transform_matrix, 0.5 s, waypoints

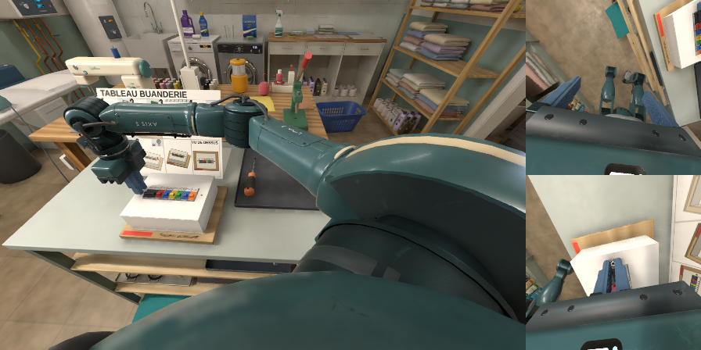R 567 -60 110, 1 1 -100, 66 -76 0, 8. L 341 161 326, 0 0 -100, 0 -100 0, 110. Base. Head -45 44. Camera 87 -58 490, 51 -51 -70, -71 -71 0
right matrix: 0.755 0.656 0.008 0.567 0.655 -0.755 0.011 -0.060 0.013 -0.003 -1.000 0.110; gripper: 0.008
left matrix: 1.000 0.000 0.000 0.341 0.000 -1.000 0.000 0.161 0.000 0.000 -1.000 0.326; gripper: 0.110
base: 0.000 0.000 0.000
head: -0.787 0.772

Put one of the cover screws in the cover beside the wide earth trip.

right matrix: 0.759 0.651 0.002 0.570 0.651 -0.759 0.008 -0.063 0.007 -0.005 -1.000 0.110; gripper: 0.000
left matrix: 1.000 0.000 0.000 0.341 0.000 -1.000 -0.001 0.161 0.000 0.001 -1.000 0.326
head: -0.777 0.772
